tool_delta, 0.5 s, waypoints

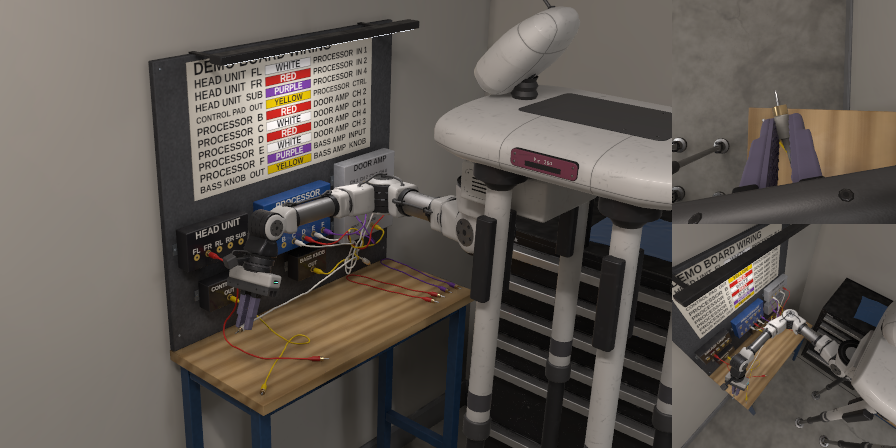R -201 949 1753, -21 90 -37, -86 0 51, 11. Camera 1117, 0 38 93, 100 0 0

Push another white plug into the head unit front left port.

R500500500500500500489
